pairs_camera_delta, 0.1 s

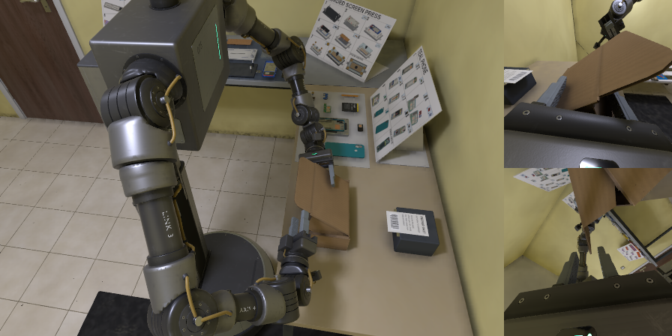R 133 141 963, 18 -72 67, -51 51 69, 36. L 217 54 1120, -1 83 -56, -95 17 27, 77. Base. Camera 981, -5 -68 -73

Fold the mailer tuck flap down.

R: position x=+0 y=-4 z=+4 rotation rx=+0.2 ry=+0.2 rz=-0.1 | L: position x=+0 y=+0 z=+0 rotation rx=+0.1 ry=-0.1 rz=+0.1 grip=-1 | base forward=+0 left=+0 turn_left=+0.0
